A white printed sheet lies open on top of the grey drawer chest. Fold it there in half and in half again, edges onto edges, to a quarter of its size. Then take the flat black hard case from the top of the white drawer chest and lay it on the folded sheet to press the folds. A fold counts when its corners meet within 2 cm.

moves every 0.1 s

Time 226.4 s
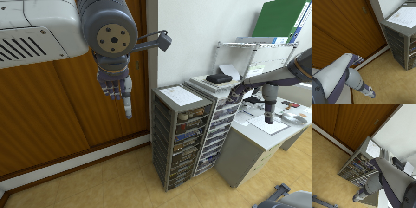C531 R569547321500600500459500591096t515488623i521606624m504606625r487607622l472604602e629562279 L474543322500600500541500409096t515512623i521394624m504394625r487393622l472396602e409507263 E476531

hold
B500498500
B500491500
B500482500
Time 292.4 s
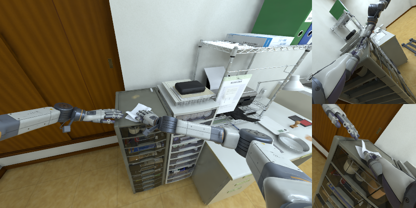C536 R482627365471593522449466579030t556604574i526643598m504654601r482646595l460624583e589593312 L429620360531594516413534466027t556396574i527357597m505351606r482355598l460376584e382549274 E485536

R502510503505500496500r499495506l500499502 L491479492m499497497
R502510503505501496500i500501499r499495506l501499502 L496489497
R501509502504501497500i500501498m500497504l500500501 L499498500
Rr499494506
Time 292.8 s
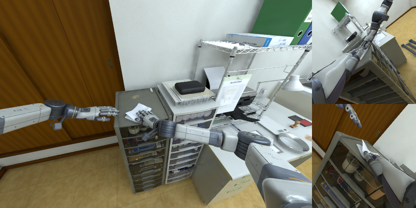C536 R483629366475591532448459575030t556604574i526644596m504654601r482646597l460622585e588595311 L426613357530594516413534466030t556396574i527356597m504347602r482355598l460376584e379545271 E485536

Ri501501498
hold
Ri501501497
Ri501501497
Ri501501496
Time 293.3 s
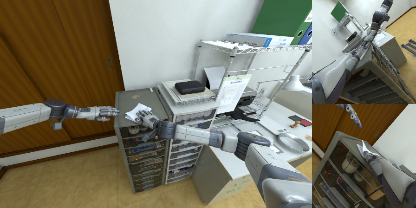C536 R482629366475591533448459575030t556604574i526643597m504653602r482645597l460623585e588596311 L426613357531594516412534466030t556396574i527356597m504347602r482355598l460376584e379545270 E485536

Rt499500501
Ri501502495 L499501502
Ri500500501m501497504
Ri499498503r500495505
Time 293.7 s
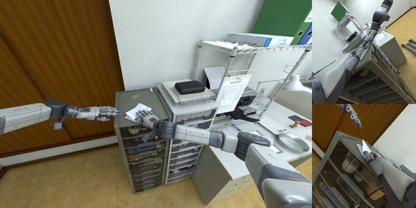C536 R483629366475591533448459575031t556604574i527645594m504654601r482645597l460623585e588596311 L425613357531594516412534466030t556396574i527356597m504347602r482355598l460376584e379545271 E485536

Ri499498504 L500501501
Rr500495506
Rm501496504
R501506501
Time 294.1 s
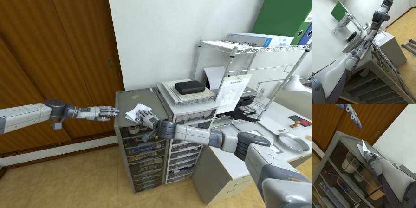C536 R482629366475591533448459575030t556604574i526644597m504654602r482645598l460623585e588596311 L426613357531594516412534466030t556396574i527356597m504347602r482355598l460376584e379545271 E485536

R500506504m501496504
R499507508t499500500r500495505
R498506512
R498507515e493493507 L501501503
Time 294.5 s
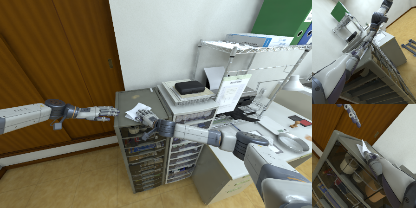C536 R482629369475591533448458575030t555604574i526644597m505653602r482644598l460623585e587596311 L425613357530594516412534466030t556396574i527356597m504347602r482355598l460376584e379545271 E485536

R498507514e494493507 L505501508499501501500
R499507511t499500501e494496505 L511501514498501501500
R500507507t498501501 L518502521497501502500
Rt497501501 L522502526497501502500
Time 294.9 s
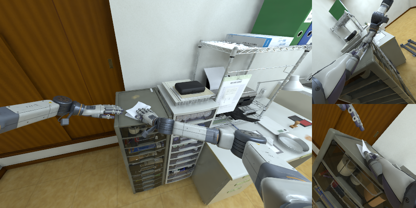C536 R481629372475591533448458575030t555604574i526644597m505653602r483645598l460623585e586594313 L431613363529595513411532466030t556396574i527356597m504347602r482355598l460376584e384546276 E485536

Rt496501500 L521509525497501502500
L517517521
Rt498500500 L510523513499500501500
Rm499496504r499496505 L504524507
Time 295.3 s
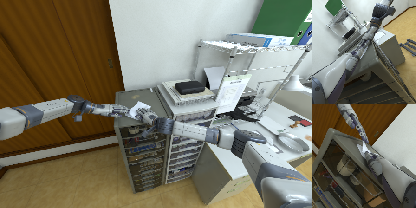C536 R481629372475591534448458575029t552605574i526644597m505653602r483645598l460623585e586594313 L436620369527596510411529466030t556396574i527356597m504347602r482355598l460376584e394551284 E485536

L499520502
L496515501
Rt499500501 L495511500
L496511500
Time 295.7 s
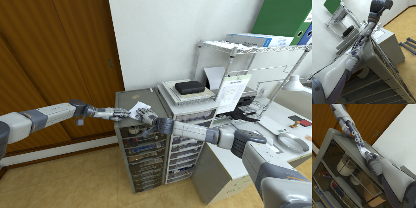C536 R481629373475591533448458575029t551605574i526644597m505653602r483645598l460623585e586594313 L435625369527596511411529466030t556396574i527356597m504346601r482355598l460376584e395556285 E485536

L497510501
Rt500500501 L498508501
Rm499496505r499495505
R501505501 L500503501m500502502
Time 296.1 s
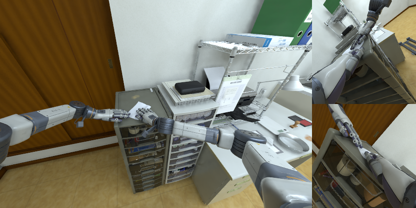C536 R481629373475591533448458575029t552605575i526644597m505654602r482645597l460623585e586594313 L435627369528595511411530466031t556396574i527356597m504345600r482355597l460376584e395557285 E485536

R501499500t499500500r499495504 Lm500503503
R502491499m499496504
R504480499497501498500t501499500 Lm500504504
R506469499t503499500m499499501 Lm500504505r500501501
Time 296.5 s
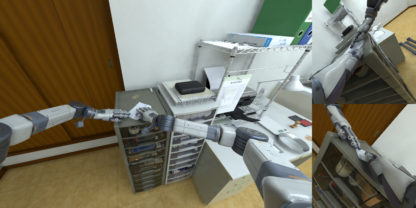C536 R482624371477592531448461576027t552605575i526644597m504649606r482641601l460623585e586592313 L435627369528595511411530466030t556396574i527356597m505345600r482354597l460376584e395557285 E485536

R513460501497503498500t504499500m500503497r500501500
R520456503496504498500m501504496r501504497e513471506 Lm499505506r500501501
R526456506495506497500e514468505 Lr500501501
R529457508494506497500r500502497
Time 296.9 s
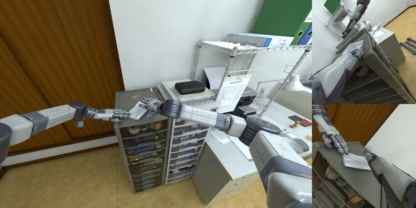C536 R491607373481594528452467581030t556604575i526644597m504653602r482644598l460623585e591582316 L435627369528595511411530466030t556396574i527356597m505346601r482355597l460376584e395558285 E485536

R530459509493507496500t501500500r500501499 Lm499505506
R530458509494506496500 Lm499505506
R529458509494506496500t501500500
R530459510494507496500t497501500 Lm499506506
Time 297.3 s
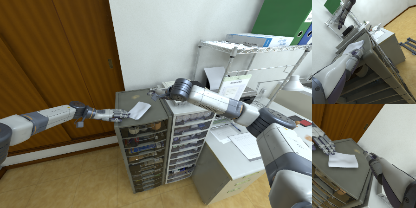C536 R503591376488597521458476588030t557603575i526644597m505653602r482645598l460623585e595571316 L435627369528595511411530466030t556396574i527356597m504346601r482355598l460376584e395558285 E485536

R530458510494507497500
R530460509494507497500t499500500
R526464508495506497500t501500500e503476501 Lm499506506
R519472506496504497500e501481501 L499503500m499506507
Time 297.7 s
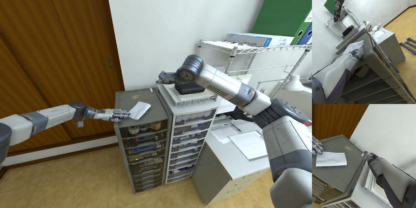C536 R515574379494599514465485592030t555604575i526644597m505653602r482645598l460623585e597561317 L435627369528595511411531466030t556396574i527356597m504346601r482356598l460376584e394557285 E485536

R510484504498502498500
hold
R500501501
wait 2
Rt504498500 Lm499507507
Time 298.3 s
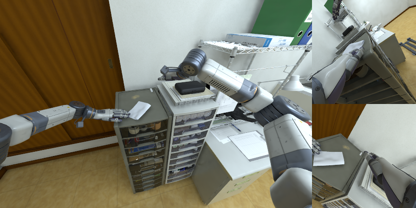C536 R517572379495599513466486593030t556604575i526644597m505653602r482645598l460623585e597560317 L435627369529595511411531466030t556396574i527356597m504346601r482356598l460376584e394558285 E485536

Rt522481508i499496503m500497502r500499500
Rt530449524i497494505m500490505r502498501l502500500
Rt511416537i496491507m499486505r504492504l505501499 Lm500507507
Rt469398533i496490507m499482503r504492504l508502498
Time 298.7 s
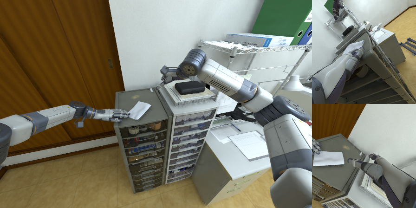C536 R517572379495599513466486593081t581542606i523636603m504641608r485639601l463623585e597560317 L435627369529595511411531466030t556396574i527356597m504347602r482356598l460376584e394558285 E485536

Rt436407511r503490504l507502498
Rt444444498
Rt466474492m500498500r501496502
Rt487489493
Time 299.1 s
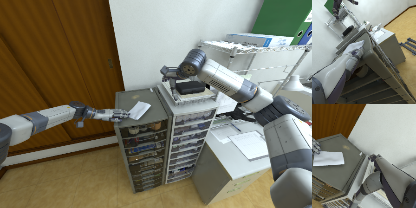C536 R517572379495599513466486593096t519468612i521630607m504631608r487631604l468625583e597560317 L435627369529595511411531466030t556396574i527356597m504347602r482356598l460376584e394558285 E485536

Rt496494494l501500500
Rt496497495
R504500506499501500500t499500499i500499501m500499501r500499501l501500501
R512498515t499500500
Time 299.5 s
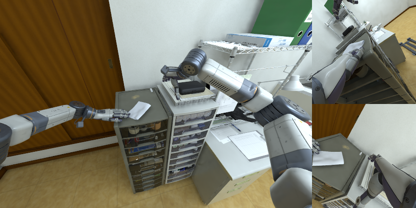C536 R518572380495599512467487593096t515464607i521629607m504630609r488630605l469625583e597560317 L435627369529595511411531466030t556396574i527356597m504347602r482356598l460376584e394558285 E485536

R522496526498501499500
R530495535497502499500 Lm500507508
R533495540497502499500
R535495541497502499500
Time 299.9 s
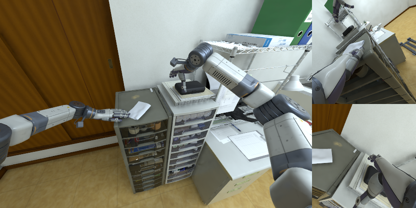C536 R529570394497600509468491594096t515464607i521629608m504630609r488630606l470623586e597558317 L435627369529595511411531466030t556396574i527356597m505347602r482356598l460376584e394558285 E485536

R535495541497502499500
R536494542497503499500
R535494541497503499500
R535494541497503498500
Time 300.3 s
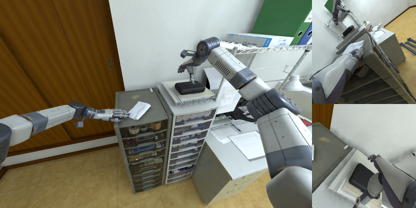C536 R544568410498600504471496596096t515464607i521629608m504630609r488630606l470623586e591555320 L435627369529595511411531466030t556396574i527356597m505347602r482356598l460376584e394558285 E485536

R534497540497502498500
R532503539498502498500
R527511533498502499500 Lm499507507
R517520520
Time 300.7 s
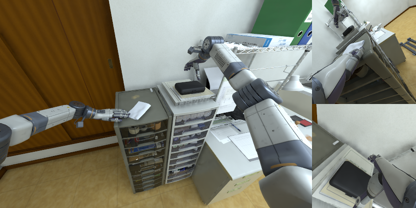C536 R556570424499600499474501597096t515464607i521629608m504630609r488630606l470623586e579549325 L435627369529595511411531466030t556396574i527356597m505347602r482356598l460376584e394558285 E485536

R506523508
R501517502
hold
hold
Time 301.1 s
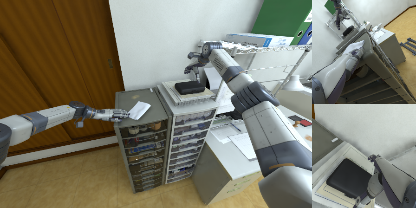C536 R556575425500600500474500597096t515464607i521629608m504630609r488630606l470623586e578552325 L435627369529595511411531466030t556396574i527356597m504347602r482356598l460376584e394558285 E485536

hold
hold
hold
R500509501t500505505i500495505m500494505r500494504l501497504 Lm499506507
R500519501e506508499
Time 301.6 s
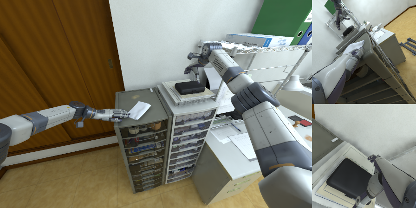C536 R557577425500600500474500597096t515466609i521627610m504627612r488627608l471621588e579552325 L435627369529595511411531466030t556396574i527356597m504347602r482356598l460376584e394558285 E485536

R500529501i500495504e509514497
R500532501t500502500i500497501m500499500e508515498
R499531501t500505503i500495502m500498500r500500501 Lm500507506
R500526501t500501500i500499500m500499500
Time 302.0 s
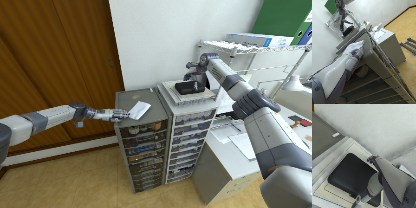C536 R556587425500600500474500597096t515470612i521622613m504624614r488624610l471619590e582558324 L435627369529595511411531466030t556396574i527356597m504346602r482356598l460376584e394558285 E485536

R499519501t500503501i500498501m500498501
R500513501t500506503i500496502m500497501
R499507501t500509505i500494504m500496502r500497502l500498502
Rt500506504i500495503m500498501r500493505l501495504 Lm500506507
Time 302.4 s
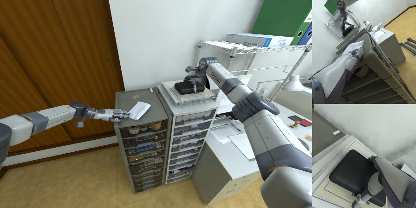C536 R556593425500600500474500597096t515475615i521620614m504620615r488623611l471618592e583561324 L435627369529595511411531466030t556396574i527356597m504347602r482356598l460376584e394558285 E485536

Ri500495503m500499501
Rm500498502r500495504l500497502
Rt500498499i500497502m500499501r500496502l499500500
Rt500498499m500499502r500496502l499498502
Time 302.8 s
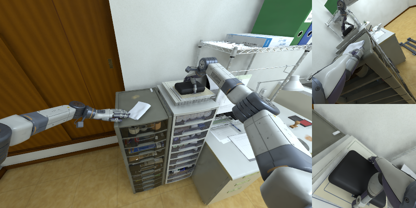C536 R556592425500600501474499597096t515476616i521618616m504619617r488617616l472613596e583561324 L435627369529595511411531466030t556396574i527356597m504347602r482356598l460376584e394558285 E485536

Ri500498502m500499502r500497502
Rr500498502l500498502
Rm500498501r500498502l500500499
Rt499502501i500496502m500498501
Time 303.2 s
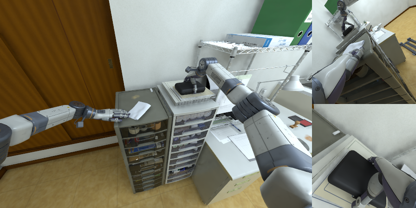C536 R556593425500600501474499597096t515475615i521617617m504617619r488615618l472612596e583561324 L435627369529595511411531466030t556396574i527356597m504347602r482356598l460376584e394558285 E485536

Rt499505502i500495502m500498501r500499500l500501500
Rt499506503i500494503m500497501l500498502
Rt500506503i500494503m500497501r500498500l500498502 Lm499507507
Rt500505502i500493503m500497501r500499500
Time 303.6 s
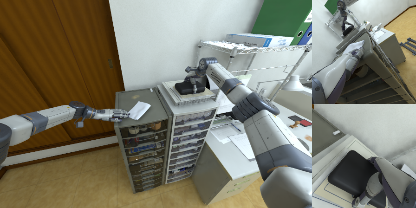C536 R556593425500600500474500597096t515478617i521616618m504615620r488615617l472612597e583561324 L435627369529595511411531466030t556396574i527356597m504347602r482356598l460376584e394558285 E485536

Rt500506502
Rt499507503i500492504m500498501
Lm500506507
Rt499508503i500491504m500497501l500498502
hold
Rt500511504i500490504m500497501
